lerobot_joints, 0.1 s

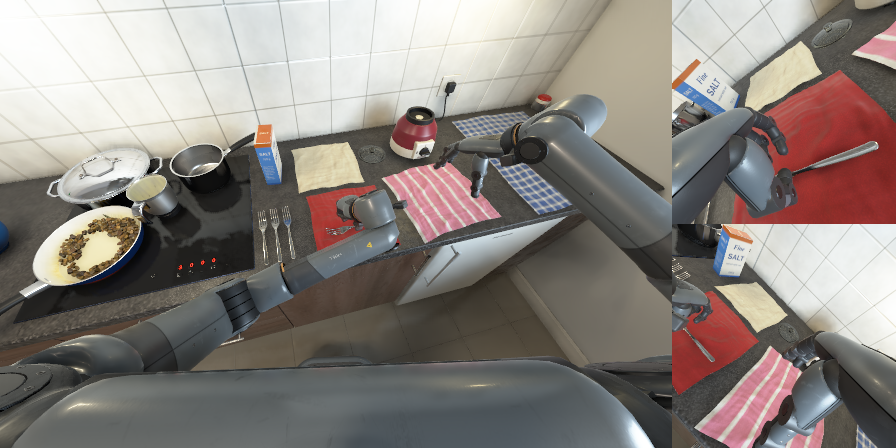R joints 8 71 -2 122 71 -68 10, 534 -322 1119, -1 1 -100, 90 43 0, 96, tips 17 -13 122, 29 106 123, 6 107 125, -18 107 121. L joints 33 2 -58 83 -8 -96 88, 536 -69 941, 1 0 -100, -91 -42 -1, 7, tips 17 -30 108, 25 -63 109, 6 -44 75, -13 -40 66. Torso joints 776. Base. Head -2 55. Camera 122 -4 1520, 57 -2 -82, -3 -100 0
{"right_j1.pos": 7.7, "right_j2.pos": 71.2, "right_j3.pos": -2.3, "right_j4.pos": 122.3, "right_j5.pos": 71.5, "right_j6.pos": -67.8, "right_j7.pos": 9.6, "right_grip.pos": 100, "right_thumb_x.pos": 16.9, "right_thumb_y.pos": -12.8, "right_thumb_z.pos": 121.9, "right_index_x.pos": 29.1, "right_index_y.pos": 106.0, "right_index_z.pos": 123.5, "right_middle_x.pos": 5.6, "right_middle_y.pos": 107.0, "right_middle_z.pos": 124.6, "right_ring_x.pos": -18.0, "right_ring_y.pos": 106.8, "right_ring_z.pos": 121.1, "left_j1.pos": 33.4, "left_j2.pos": 2.1, "left_j3.pos": -58.1, "left_j4.pos": 83.3, "left_j5.pos": -8.4, "left_j6.pos": -96.2, "left_j7.pos": 88.3, "left_grip.pos": 8, "left_thumb_x.pos": 17.4, "left_thumb_y.pos": -29.7, "left_thumb_z.pos": 107.5, "left_index_x.pos": 25.4, "left_index_y.pos": -63.2, "left_index_z.pos": 109.1, "left_middle_x.pos": 5.6, "left_middle_y.pos": -43.8, "left_middle_z.pos": 74.7, "left_ring_x.pos": -13.1, "left_ring_y.pos": -39.9, "left_ring_z.pos": 66.4, "t1.pos": 776.3, "forward.pos": 0.0, "left.pos": 0.0, "turn_left.pos": 0.0, "pan.pos": -1.9, "tilt.pos": 55.1}

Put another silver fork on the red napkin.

{"right_j1.pos": 7.7, "right_j2.pos": 71.3, "right_j3.pos": -2.3, "right_j4.pos": 122.3, "right_j5.pos": 71.5, "right_j6.pos": -67.8, "right_j7.pos": 9.6, "right_grip.pos": 100, "right_thumb_x.pos": 16.8, "right_thumb_y.pos": -12.7, "right_thumb_z.pos": 121.9, "right_index_x.pos": 29.1, "right_index_y.pos": 105.9, "right_index_z.pos": 123.5, "right_middle_x.pos": 5.6, "right_middle_y.pos": 107.0, "right_middle_z.pos": 124.6, "right_ring_x.pos": -18.0, "right_ring_y.pos": 106.8, "right_ring_z.pos": 121.1, "left_j1.pos": 32.0, "left_j2.pos": 7.9, "left_j3.pos": -58.2, "left_j4.pos": 90.4, "left_j5.pos": -6.0, "left_j6.pos": -92.5, "left_j7.pos": 81.1, "left_grip.pos": 8, "left_thumb_x.pos": 17.5, "left_thumb_y.pos": -29.8, "left_thumb_z.pos": 107.5, "left_index_x.pos": 25.7, "left_index_y.pos": -62.7, "left_index_z.pos": 109.1, "left_middle_x.pos": 5.6, "left_middle_y.pos": -43.8, "left_middle_z.pos": 74.8, "left_ring_x.pos": -13.2, "left_ring_y.pos": -39.8, "left_ring_z.pos": 66.6, "t1.pos": 776.3, "forward.pos": -0.1, "left.pos": 0.0, "turn_left.pos": 0.0, "pan.pos": -1.9, "tilt.pos": 55.1}
